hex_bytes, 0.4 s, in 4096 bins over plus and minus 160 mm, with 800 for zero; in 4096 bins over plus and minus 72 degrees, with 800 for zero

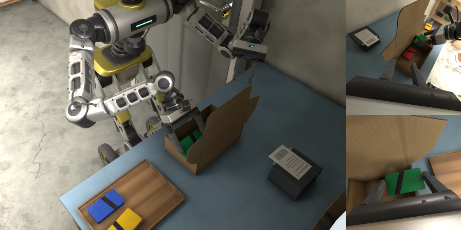R 80 776 605, 43 77 -47, -73 0 -68, 99. L 251 672 792, -25 65 -72, -95 0 32, 40. Base. Camera 889, 2 74 68, 100 -2 0

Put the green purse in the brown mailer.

7254E09608037FF7FB385800800800800800800A2E800800800
